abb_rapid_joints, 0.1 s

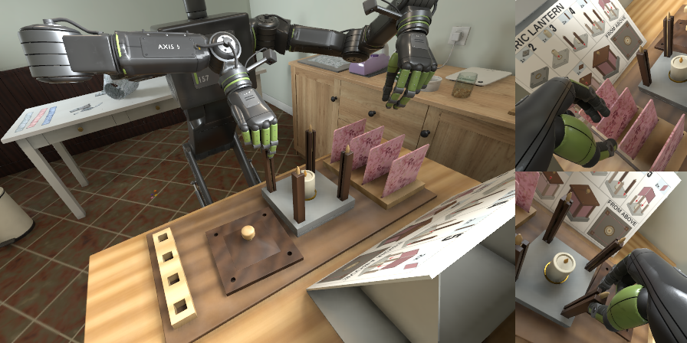R joints 106 27 -103 114 62 -77 92, 481 -40 985, 2 2 -100, 100 2 2, 3, tips 15 36 124, 15 62 125, 7 45 63, -10 42 56, -22 41 51. L joints 67 52 -41 88 86 -82 2, 543 263 1035, -11 -21 -97, -86 50 -1, 30, tips 15 -25 124, 24 -69 125, 6 -69 125, -10 -40 66, -21 -39 59. Torso joints 391. Base. Camera 911 -247 1277, -75 31 -59, 46 88 -12
T_ROB_R: MoveAbsJ [106.2,27.3,-102.6,113.9,62.0,-76.7,91.6], vmax, fine, tool0;
T_ROB_R: g_MoveTo 2.8;
T_ROB_R: Set_thumb [15.1,35.5,124.2];
T_ROB_R: Set_index [15.3,61.8,125.2];
T_ROB_R: Set_middle [6.9,44.9,62.7];
T_ROB_R: Set_ring [-9.6,42.5,56.0];
T_ROB_R: Set_little [-21.7,41.5,50.8];
T_ROB_L: MoveAbsJ [67.1,51.6,-40.6,87.6,86.4,-81.8,2.2], vmax, fine, tool0;
T_ROB_L: g_MoveTo 29.7;
T_ROB_L: Set_thumb [14.9,-24.5,124.4];
T_ROB_L: Set_index [23.5,-69.1,125.5];
T_ROB_L: Set_middle [6.2,-69.2,125.3];
T_ROB_L: Set_ring [-9.5,-40.5,65.9];
T_ROB_L: Set_little [-21.4,-39.3,59.4];
Set_torso [390.8];
Set_base [0.0,0.0,0.0];

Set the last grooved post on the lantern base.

T_ROB_R: MoveAbsJ [106.0,27.2,-102.7,113.9,61.9,-76.7,91.7], vmax, fine, tool0;
T_ROB_R: g_MoveTo 3.5;
T_ROB_R: Set_thumb [15.1,33.5,124.2];
T_ROB_R: Set_index [15.4,63.8,125.2];
T_ROB_R: Set_middle [6.9,44.4,63.0];
T_ROB_R: Set_ring [-9.7,42.7,55.9];
T_ROB_R: Set_little [-21.4,41.3,51.2];
T_ROB_L: g_MoveTo 29.8;
T_ROB_L: Set_thumb [15.1,-25.0,124.7];
T_ROB_L: Set_index [23.5,-69.4,125.5];
T_ROB_L: Set_middle [6.2,-69.7,125.4];
T_ROB_L: Set_ring [-9.5,-40.5,65.5];
T_ROB_L: Set_little [-21.3,-39.0,58.9];
